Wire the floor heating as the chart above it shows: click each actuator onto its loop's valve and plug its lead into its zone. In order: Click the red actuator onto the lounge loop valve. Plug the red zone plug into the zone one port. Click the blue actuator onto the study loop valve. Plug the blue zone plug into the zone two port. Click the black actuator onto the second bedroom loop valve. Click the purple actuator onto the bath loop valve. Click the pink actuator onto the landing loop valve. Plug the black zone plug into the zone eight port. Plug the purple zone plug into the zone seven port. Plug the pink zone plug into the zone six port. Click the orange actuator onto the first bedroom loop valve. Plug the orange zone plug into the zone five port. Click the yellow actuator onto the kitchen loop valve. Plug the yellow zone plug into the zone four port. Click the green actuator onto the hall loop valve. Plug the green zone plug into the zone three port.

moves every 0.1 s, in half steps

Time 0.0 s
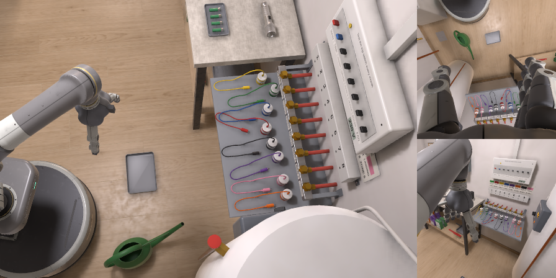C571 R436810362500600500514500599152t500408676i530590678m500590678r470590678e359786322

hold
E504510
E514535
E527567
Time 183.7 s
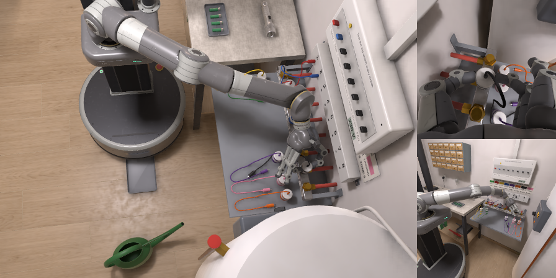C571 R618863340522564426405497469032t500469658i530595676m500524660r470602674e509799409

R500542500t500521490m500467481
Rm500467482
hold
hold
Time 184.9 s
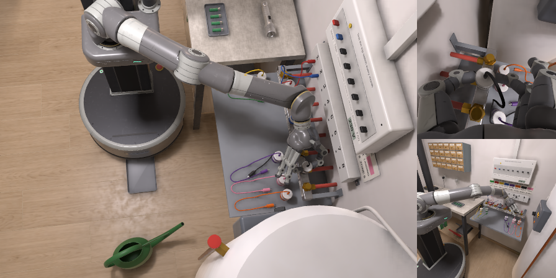C571 R618863340522564426405496469033t500468657i530595676m500524659r470602674e509798409

R500500500t500500499m500499500r500501500
Rt500499500m500501500
Rt500498500m500501500
Rt500497500m500502500
Rt500494502i500508496m500509500r500506496
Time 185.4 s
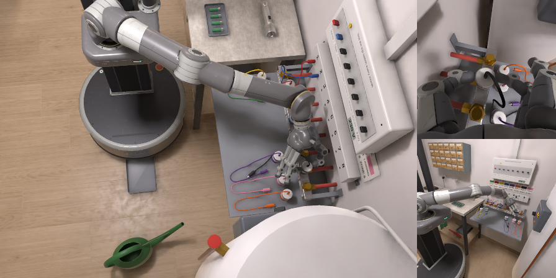C571 R618863340522564426405496469038t500465658i530595676m500527660r470603674e509798409

Rt500491507i500516491m500513504r500513491
Rt500496504i500517490m500509504
Rt500500501i500516490m500504503r500512491
R500500500t500502499i500512492m500500501r500511491
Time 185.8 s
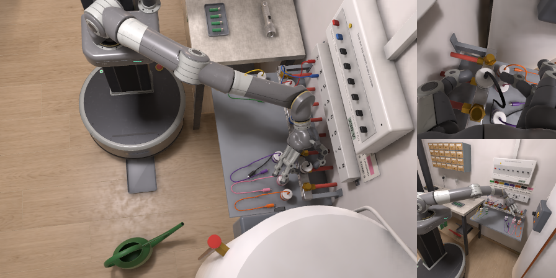C571 R618864340522564426405496469055t500459662i530613666m500538664r470615665e509798409

Ri500510492m500499500
Ri500507494r500505495
R500496503
R496486514r500502498
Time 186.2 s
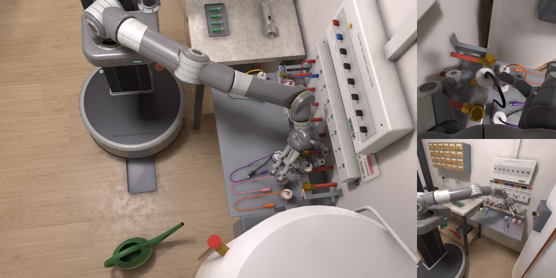C571 R619864340522564426405496469053t500461662i530623658m500537664r470623658e509798409

R489474529
R477464539503492500500e462442471
R467462542504482502500
R458476528504472502500
